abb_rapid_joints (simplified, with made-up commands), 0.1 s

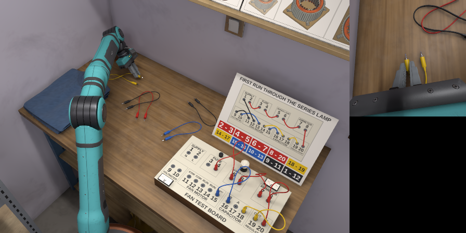R joints -4 29 71 -26 92 -63, 903 -46 34, -18 -45 -87, -93 36 0, 10. Camera -350 -359 1153, 66 6 -75, 9 -100 -1
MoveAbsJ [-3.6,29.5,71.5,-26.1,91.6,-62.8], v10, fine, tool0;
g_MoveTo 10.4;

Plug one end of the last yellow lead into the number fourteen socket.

MoveAbsJ [-2.1,27.3,68.2,-20.6,93.1,-66.1], v300, fine, tool0;
g_MoveTo 0.0;
